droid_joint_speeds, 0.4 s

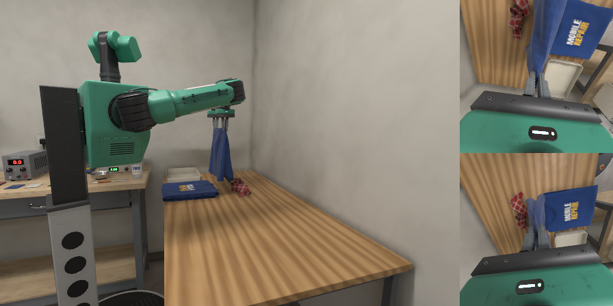R joints 104 7 -93 66 -77 95 -8, 670 30 419, 0 0 -100, -92 39 0, 8. L joints 103 27 -94 58 99 -97 -82, 758 244 419, 0 0 -100, -92 38 0, 7. Torso joints 741. Base. Camera -156 -997 477, 64 76 -15, 76 -64 1

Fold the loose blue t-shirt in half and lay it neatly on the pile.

[0.00, 0.00, 0.00, 0.00, 0.00, 0.00, 0.00, 0.95, 0.00, 0.00, 0.00, 0.00, 0.00, 0.00, 0.00, 0.94, 0.000, 0.000, 0.000, 0.000]
